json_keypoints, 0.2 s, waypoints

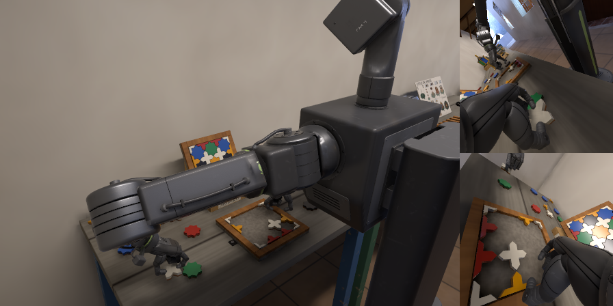R 353 -70 49, -2 0 -100, 69 72 -1, 22, tips 13 16 91, 13 64 91, 5 36 62, -8 34 55, -18 33 50. L 331 361 46, 0 1 -100, 16 99 1, 15, tips 14 -19 91, 15 -58 92, 5 -37 55, -8 -34 50, -18 -34 45. Base. Camera -278 620 695, 73 -55 -41, -60 -80 0
{"right": {"points": [354.9, -69.5, 169.1, 338.6, -85.2, 49.5, 367.5, -55.1, 48.9], "thumb": [13.4, 15.5, 90.9], "index": [13.5, 63.7, 91.1], "middle": [5.5, 36.1, 62.0], "ring": [-8.1, 34.3, 54.8], "little": [-18.3, 33.3, 50.1]}, "left": {"points": [330.9, 360.0, 166.0, 333.7, 378.7, 46.2, 328.2, 343.7, 45.9], "thumb": [14.2, -19.4, 90.7], "index": [14.7, -57.8, 91.8], "middle": [5.5, -37.0, 55.3], "ring": [-7.9, -34.4, 49.9], "little": [-17.6, -34.0, 45.0]}, "base": [0.0, 0.0, 0.000]}

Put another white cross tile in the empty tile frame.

{"right": {"points": [390.4, -123.4, 171.0, 370.7, -142.9, 52.4, 399.8, -112.7, 50.0], "middle": [5.5, 36.2, 61.6], "ring": [-8.1, 33.4, 55.7], "little": [-18.0, 33.3, 49.4]}, "left": {"points": [331.3, 296.7, 170.9, 331.0, 307.5, 51.0, 331.5, 287.1, 50.9], "thumb": [14.2, -22.9, 88.7], "index": [15.2, -52.3, 89.8], "middle": [5.5, -37.0, 54.8], "ring": [-8.5, -35.0, 49.3], "little": [-17.3, -34.1, 45.1]}}
